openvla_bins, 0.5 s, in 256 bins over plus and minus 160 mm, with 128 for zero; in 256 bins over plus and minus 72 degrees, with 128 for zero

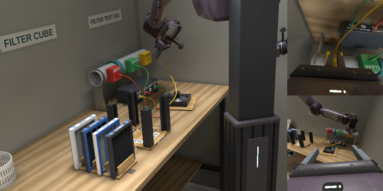R 503 -210 1646, -98 8 20, 14 -49 86, 110. L 65 -208 1936, -45 71 54, -47 32 -82, 11. Base. Camera 1425, -8 -94 -33

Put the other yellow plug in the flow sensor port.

128 128 128 128 128 128 255 127 127 128 128 128 128 0 128 128 128
